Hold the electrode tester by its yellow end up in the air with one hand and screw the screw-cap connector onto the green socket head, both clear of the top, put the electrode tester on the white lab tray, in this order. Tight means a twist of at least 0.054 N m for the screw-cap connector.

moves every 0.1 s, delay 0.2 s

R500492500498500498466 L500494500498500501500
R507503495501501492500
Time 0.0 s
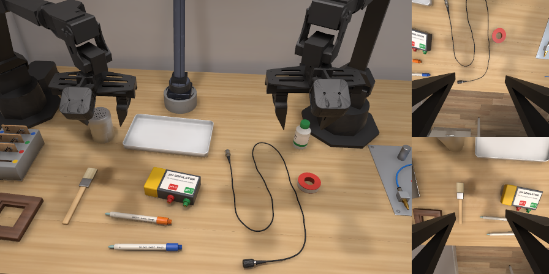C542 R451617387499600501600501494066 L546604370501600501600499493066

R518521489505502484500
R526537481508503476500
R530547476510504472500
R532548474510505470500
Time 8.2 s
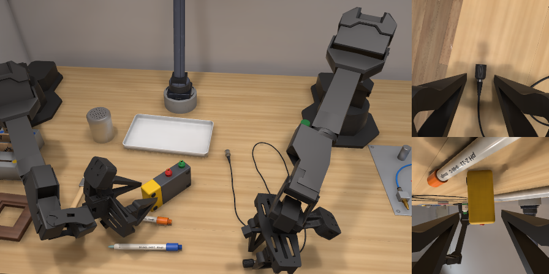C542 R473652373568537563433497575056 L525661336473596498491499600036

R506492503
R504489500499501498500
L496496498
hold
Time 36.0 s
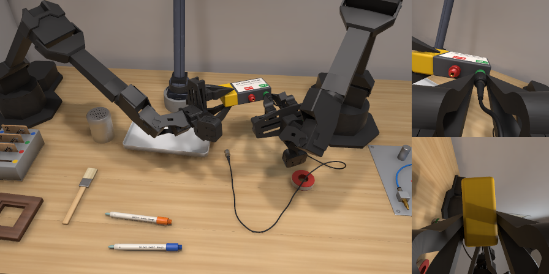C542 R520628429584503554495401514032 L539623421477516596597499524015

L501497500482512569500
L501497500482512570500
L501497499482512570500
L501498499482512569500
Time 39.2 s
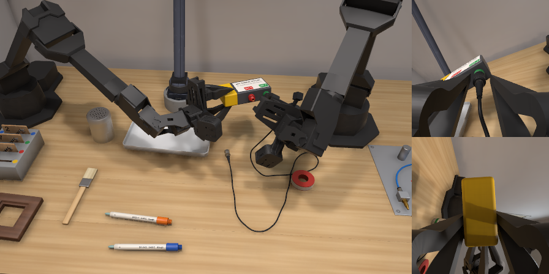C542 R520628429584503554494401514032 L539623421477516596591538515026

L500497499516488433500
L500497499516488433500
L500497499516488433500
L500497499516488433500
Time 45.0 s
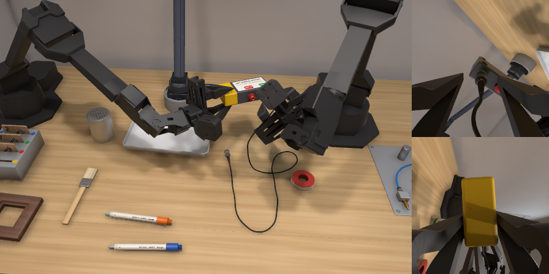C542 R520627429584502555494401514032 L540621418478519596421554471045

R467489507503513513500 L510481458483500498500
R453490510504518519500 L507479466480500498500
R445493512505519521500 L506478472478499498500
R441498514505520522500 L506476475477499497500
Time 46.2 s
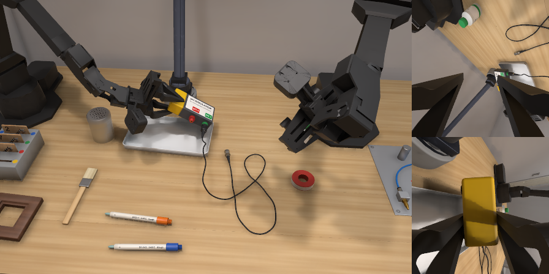C542 R486642436586546522548413492032 L546612392481557580426546450045

hold
R500495494500495498500
R499494487500490498500
R498495480500488497500
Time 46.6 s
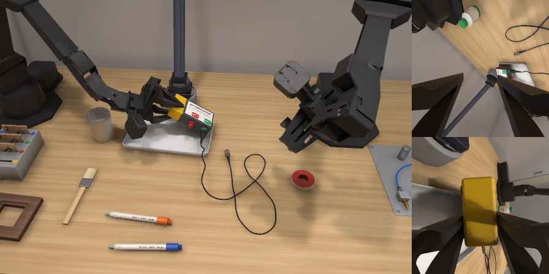C542 R486646436586547521549413491032 L546612392481557580427546450045

R498497479499489497500
R499501486498492497500
R502502493
R504499497
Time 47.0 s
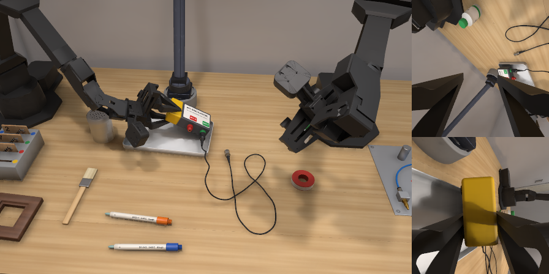C542 R484648432583546532550414496032 L546612392481557580427546450045

R505496497499499497500
hold
hold
hold
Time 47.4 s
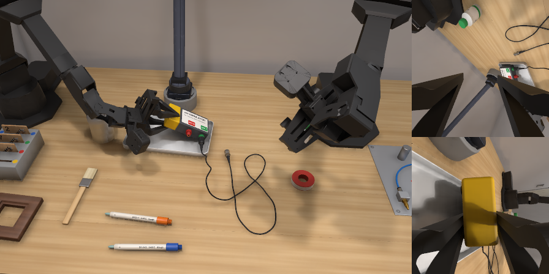C542 R483651432582547534550414498032 L546612392481557580427546450045

R504491497499500497534
hold
hold
hold
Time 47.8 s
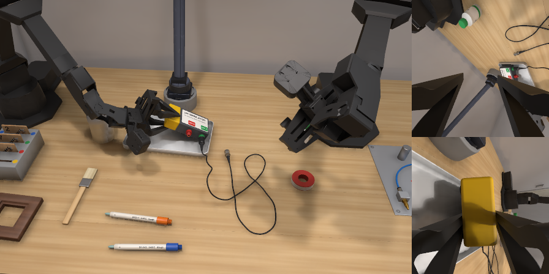C542 R483651432582546534550413499043 L546612392481557580427546450045

hold
hold
R504492497499500499500
R505491496498500504500
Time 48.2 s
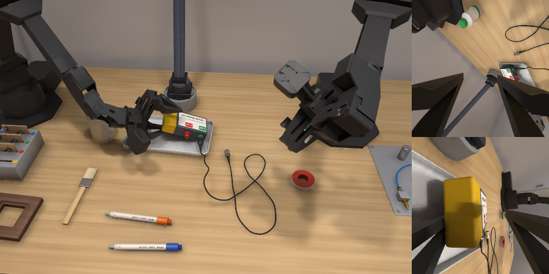C542 R483651432582546534550413499066 L546612392481557580427546450045

R504492496497501511500
R501500496497501517500
R497505497496500519500
R492500497495499517500
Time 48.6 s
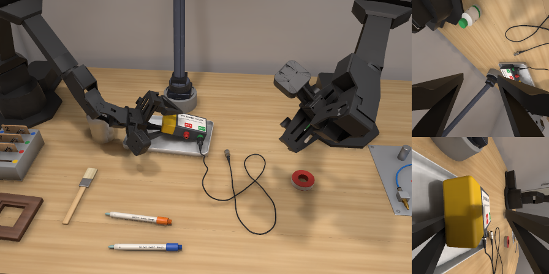C542 R483653431578552534556417497066 L546612392481557580427546450045

R489491496495499514500
R485481495495499510500
R484471492496499505500
R487458489
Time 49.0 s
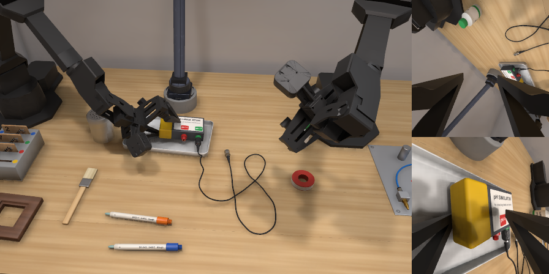C542 R478658431562571533576436495066 L546612392481557580427546450045

R490445485496499497500
R491433483
R492428484
R493441488497500496500
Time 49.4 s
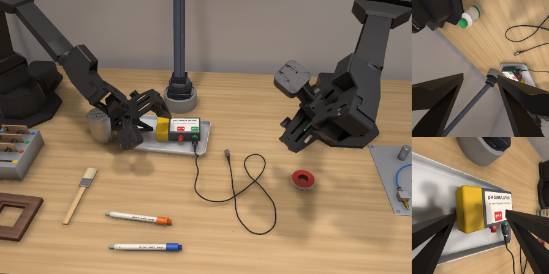C542 R473651430558575533580440497066 L546612392481557580426546450045

hold
R500476496
hold
hold
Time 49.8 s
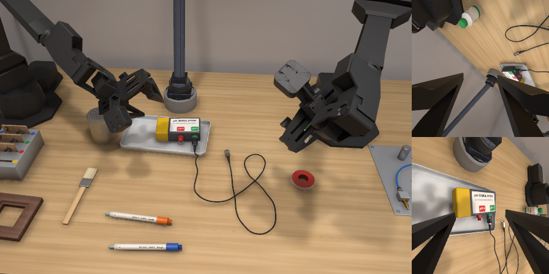C542 R470636426558575532579439497066 L546612392481557580426546450045

hold
hold
hold
hold
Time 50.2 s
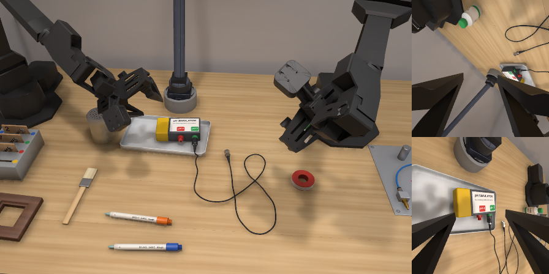C542 R470636426558575532580439497066 L546612392481557580426546450045

hold
hold
hold
hold
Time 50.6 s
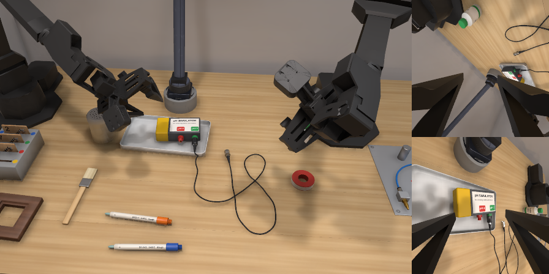C542 R470636426558575532580439497066 L546612392481557580426546450045

done
